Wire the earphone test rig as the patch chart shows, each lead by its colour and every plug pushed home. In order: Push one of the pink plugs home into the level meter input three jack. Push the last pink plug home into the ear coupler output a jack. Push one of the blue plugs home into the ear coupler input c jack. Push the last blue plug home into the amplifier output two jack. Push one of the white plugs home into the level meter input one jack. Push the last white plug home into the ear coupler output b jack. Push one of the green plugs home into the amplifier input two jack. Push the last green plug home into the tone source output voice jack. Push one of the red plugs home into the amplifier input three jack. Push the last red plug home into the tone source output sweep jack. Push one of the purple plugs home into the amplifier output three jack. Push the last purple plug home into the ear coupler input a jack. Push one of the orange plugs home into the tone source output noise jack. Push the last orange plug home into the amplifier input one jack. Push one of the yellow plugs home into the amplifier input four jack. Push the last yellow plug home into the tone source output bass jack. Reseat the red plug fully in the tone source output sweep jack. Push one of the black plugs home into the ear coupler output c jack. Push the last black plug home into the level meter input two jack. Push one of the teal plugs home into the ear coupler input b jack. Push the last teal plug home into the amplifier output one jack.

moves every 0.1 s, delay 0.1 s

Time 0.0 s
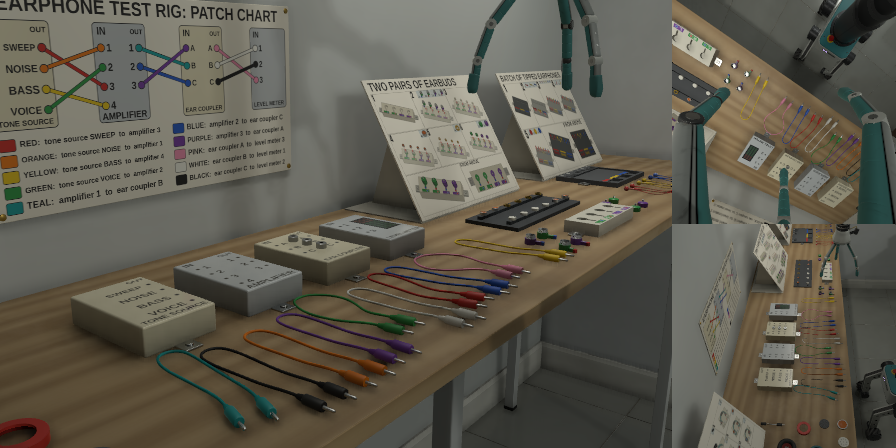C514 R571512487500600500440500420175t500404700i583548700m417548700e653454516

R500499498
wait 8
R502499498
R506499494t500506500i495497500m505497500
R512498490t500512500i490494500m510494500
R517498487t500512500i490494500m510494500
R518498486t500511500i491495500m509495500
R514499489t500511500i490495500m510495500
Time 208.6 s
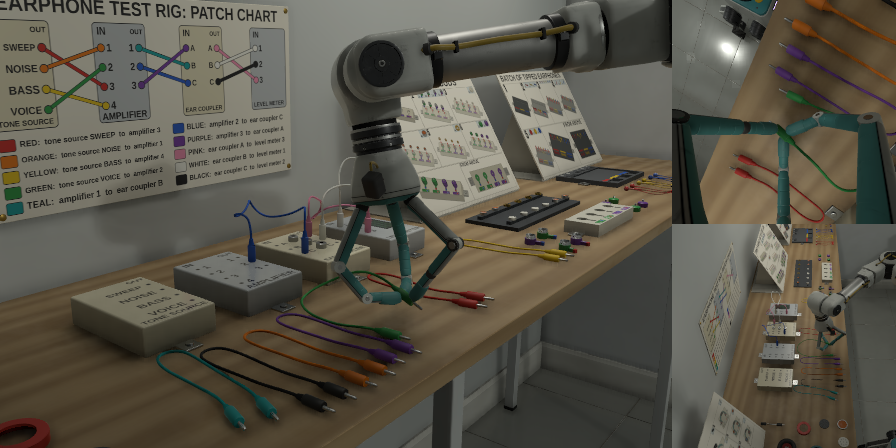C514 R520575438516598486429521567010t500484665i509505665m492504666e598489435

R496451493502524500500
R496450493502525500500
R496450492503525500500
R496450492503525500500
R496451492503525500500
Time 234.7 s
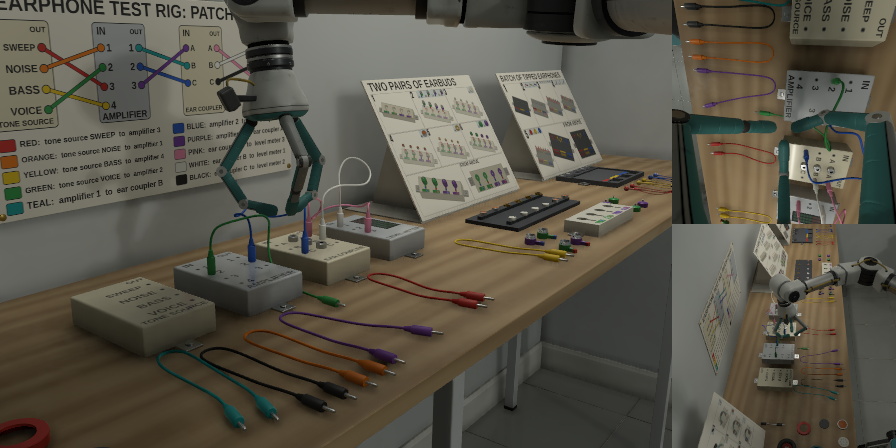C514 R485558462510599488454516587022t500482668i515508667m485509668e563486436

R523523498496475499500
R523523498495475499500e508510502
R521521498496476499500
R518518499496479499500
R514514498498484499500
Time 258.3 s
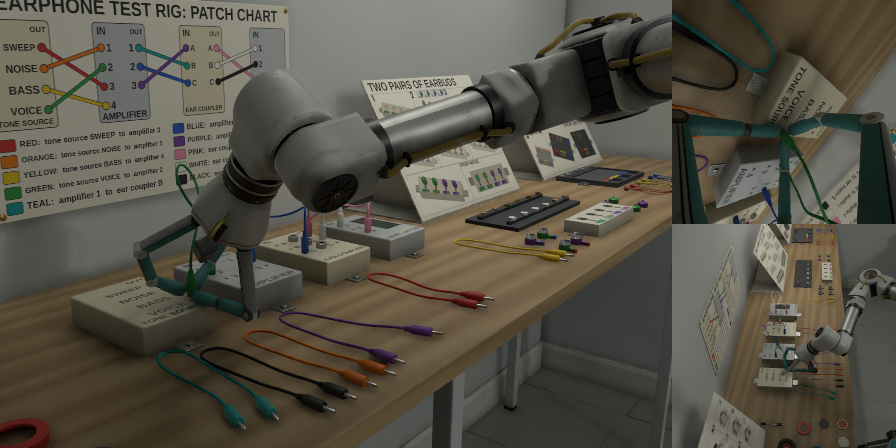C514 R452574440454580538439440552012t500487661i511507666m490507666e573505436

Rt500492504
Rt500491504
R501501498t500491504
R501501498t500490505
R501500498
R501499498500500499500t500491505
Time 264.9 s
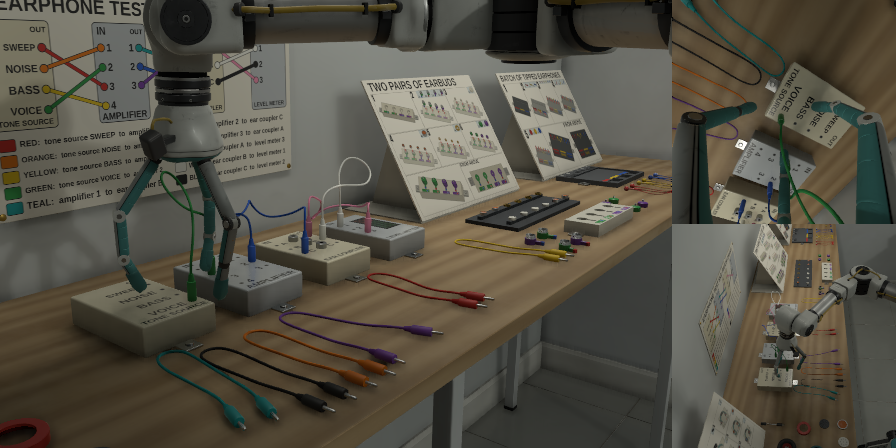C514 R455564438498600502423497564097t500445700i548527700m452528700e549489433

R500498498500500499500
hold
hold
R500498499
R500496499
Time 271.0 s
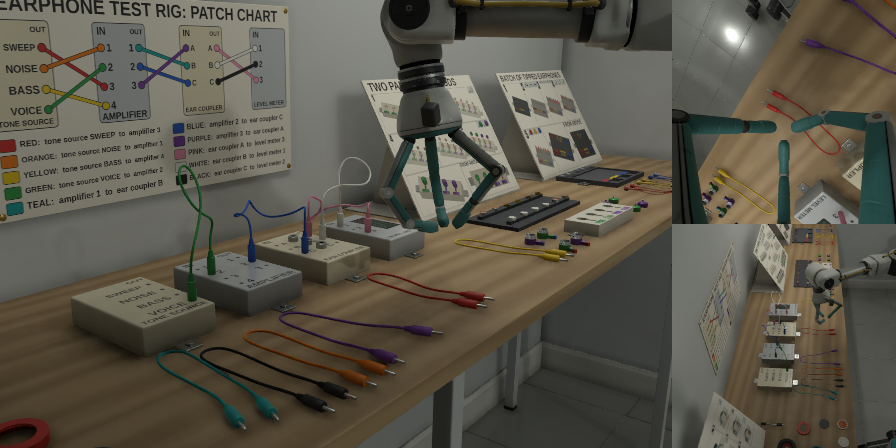C514 R537563464517598488419521555022t500482667i515509668m485509667e607491433

R519519505
R511511502500499499500
hold
hold
hold
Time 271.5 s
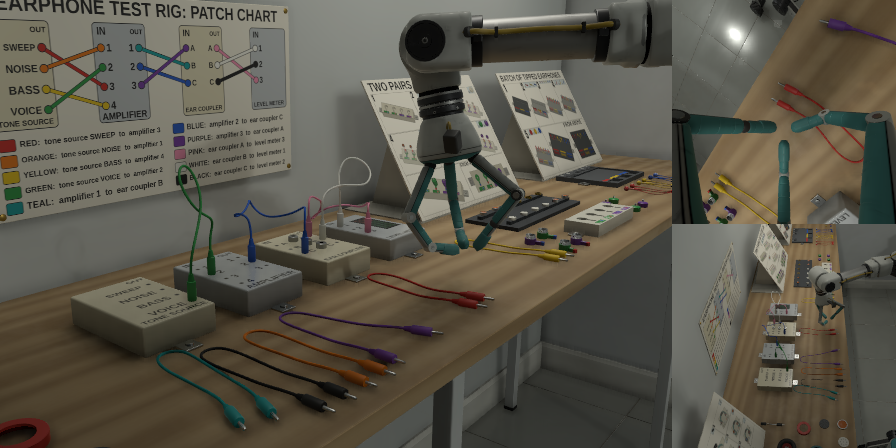C514 R543570466518597487419522555022t500482667i515509668m485509667e611493431

hold
R501501497
R501505495500501500500
R503511491
R504517487500502500500
R504522485500502500500
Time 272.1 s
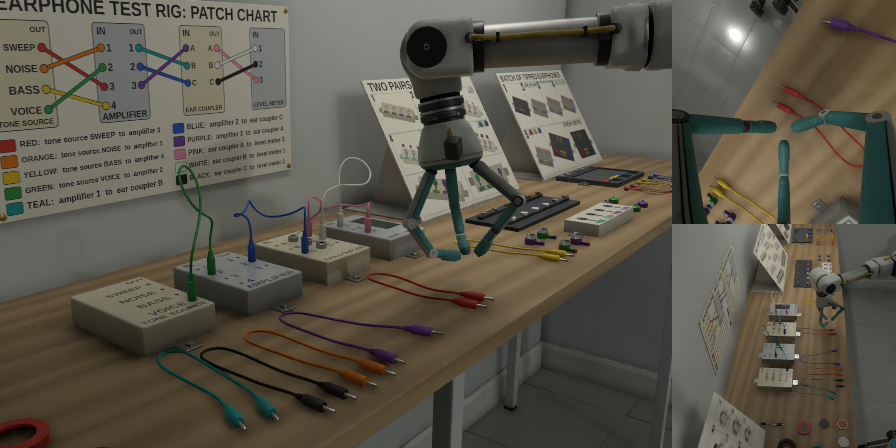C514 R544573465518597487420523555022t500482667i515509668m485509667e612494431

R505524484500502500500
R504524486500502500500
R504522489e503501499
R502518492e500501500
R501513496
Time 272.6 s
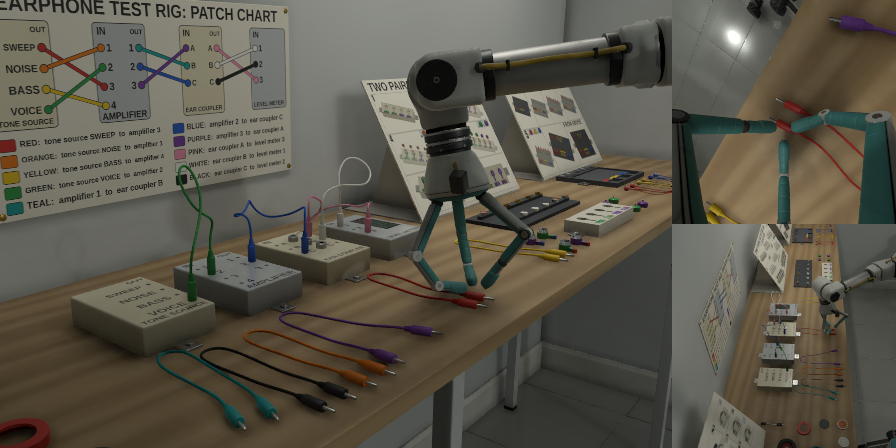C514 R545582460519597487421523557022t500482667i515509668m485509667e614496430

R500508498
R500505498
R500504499
hold
Rt500501501
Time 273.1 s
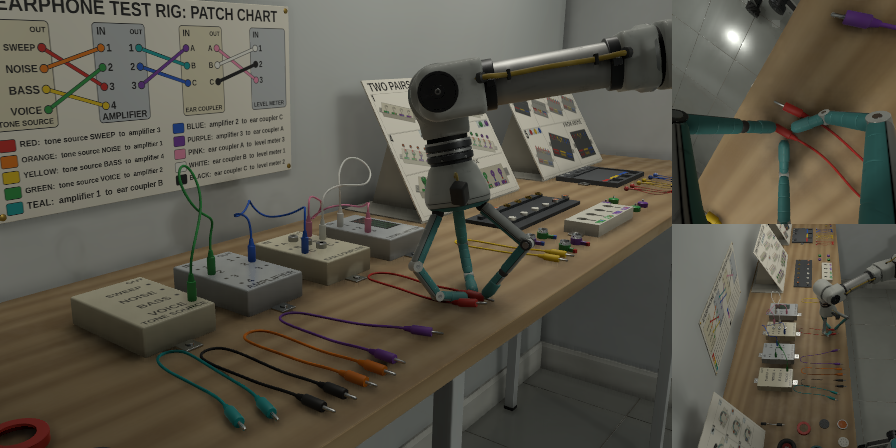C514 R545584460518597487421523557023t500482667i515508667m485509667e614495430

R500503499
Ri500501500
hold
Rt500499501i498499500m502499500
Ri496498500m504498500
hold
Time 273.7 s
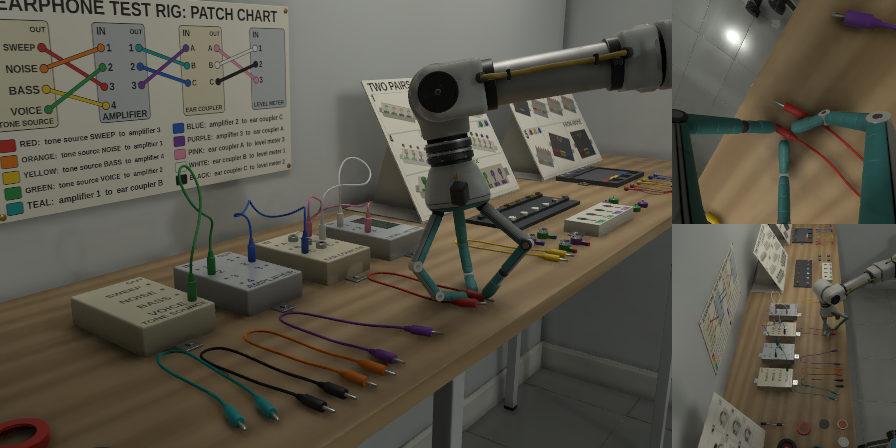C514 R545584460518597487421523557022t500482667i515509667m485509667e614496430

Rt500499501i496498501m504498501
Ri501500501m504498501
Rm504498501
Rt500502499i497499499m502499499
Rt500505498i494497497m503498497
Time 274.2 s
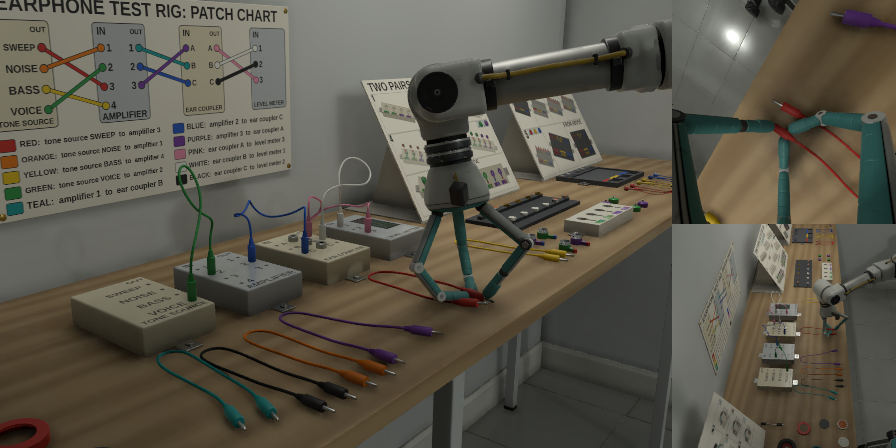C514 R545585460518597487421522557017t500479667i512506667m491505667e614496430

Ri494497498
Rm504498498
Rt500505499i495498498
Ri494497498m505497498
Rt500506498i493497497m506497497
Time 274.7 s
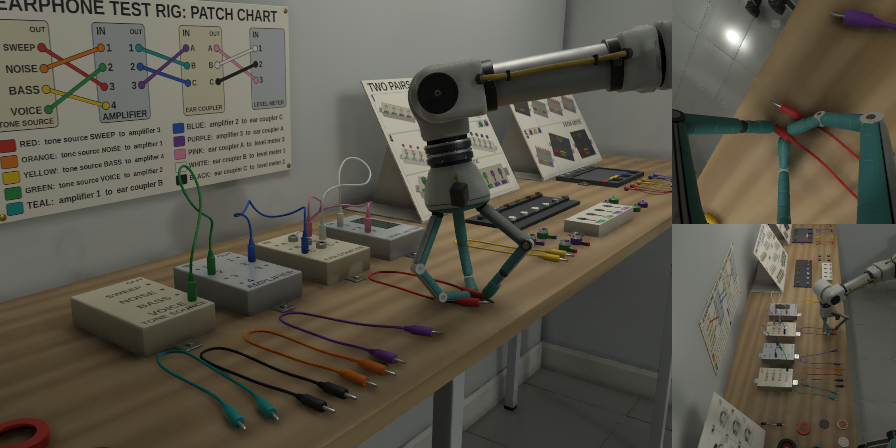C514 R545585460518597487421522557015t500481666i510506666m491505666e614496430

hold
Rt500507497i492496496m507496496
hold
Rt500508497i491495495m509495495
hold
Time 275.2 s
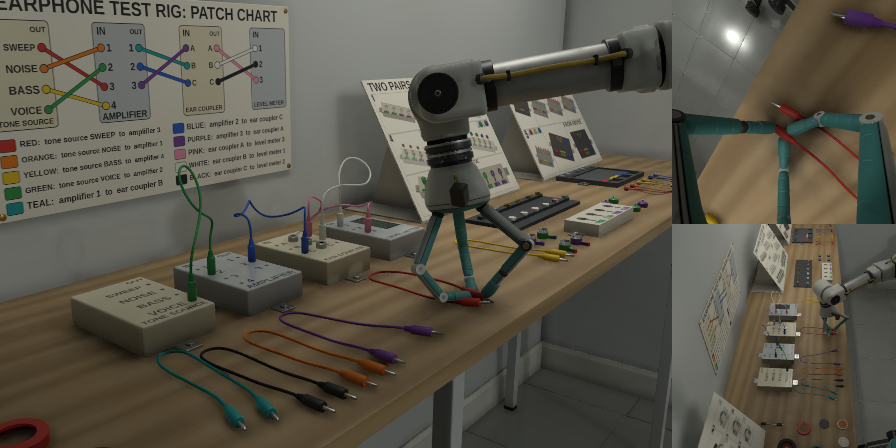C514 R545585460518597487421522557013t500482665i510505666m491504666e614496430

hold
R500500499t500508498i490495495m510495495
R500497499t500508497i489494494m511494494
R500491499500501500500t500509497i488494494
R501483498
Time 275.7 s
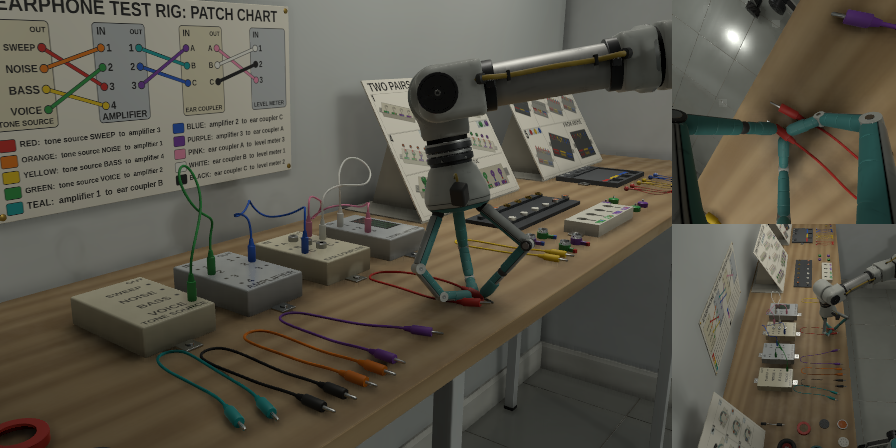C514 R545585460518597487421523557012t500484664i510505666m492504666e614496430

R502469496501503500500m512494493
R504457494501505500500t500509496i488493494
R506445492501507501500
R508437490501509501500
R510431489502510501500
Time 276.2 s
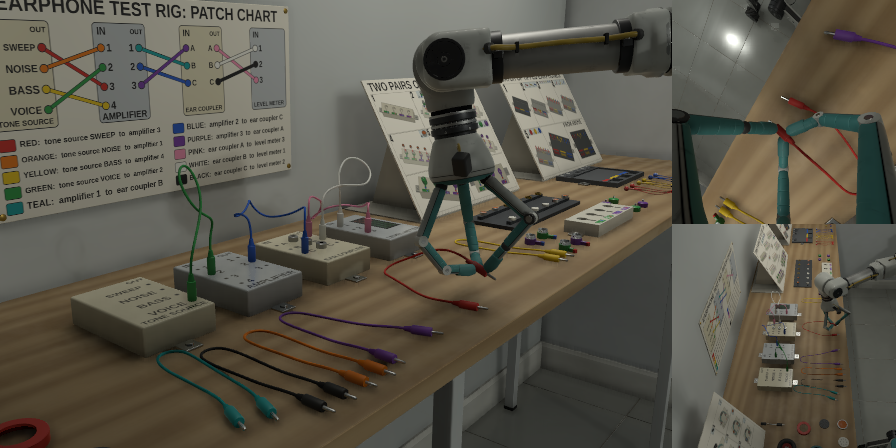C514 R546573459517598487424522561011t500484665i509505665m491504666e617494429

R510428488502511500500
R511426487501511500500
R510428488501511500500
R509440489500509500500
R507454491500507500500
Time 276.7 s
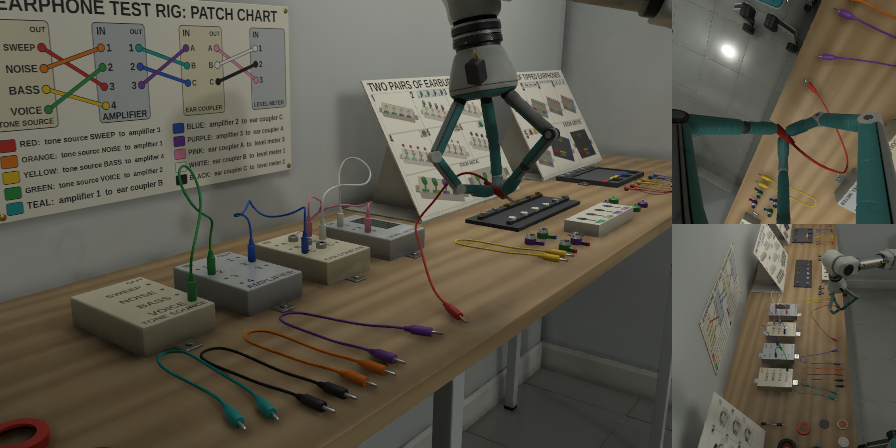C514 R550543454513598487434519573011t500484666i509505665m491504666e623489426

R505465493500505500500
R503471494500505500500
R503472494501504500500
R503471494501505500500
R503468493501505500500
